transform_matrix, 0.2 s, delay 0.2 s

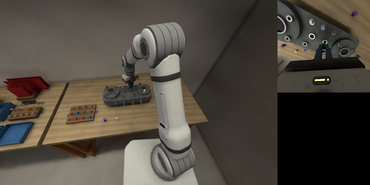R 550 178 168, -1 0 -100, 57 -82 0, 10. Base. Head -3 49. Camera 2 146 725, 65 -3 -76, -5 -100 0
matrix: 0.819 0.573 -0.008 0.550 0.573 -0.819 -0.002 0.178 -0.008 -0.002 -1.000 0.168; gripper: 0.010
base: 0.000 0.000 0.000
head: -0.051 0.862

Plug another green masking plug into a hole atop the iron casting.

matrix: 0.820 0.573 -0.008 0.551 0.573 -0.820 -0.002 0.173 -0.008 -0.003 -1.000 0.158; gripper: 0.000
